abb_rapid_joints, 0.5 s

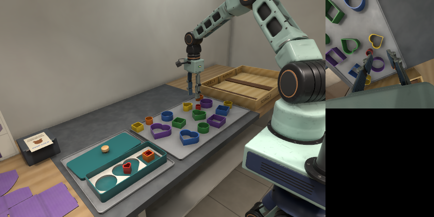R joints 38 50 28 80 -25 58 -81, 575 -204 86, -2 1 -100, 97 -24 -2, 51. Torso joints 400. Base. Camera -110 632 535, 67 -60 -44, -68 -73 -6
MoveAbsJ [38.0,50.2,28.2,79.5,-25.1,57.8,-80.8], vmax, fine, tool0;
g_MoveTo 51.0;
Set_torso [400.1];
Set_base [0.0,0.0,0.0];

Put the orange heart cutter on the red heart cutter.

MoveAbsJ [41.0,61.7,30.0,58.3,-28.8,67.1,-105.7], vmax, fine, tool0;
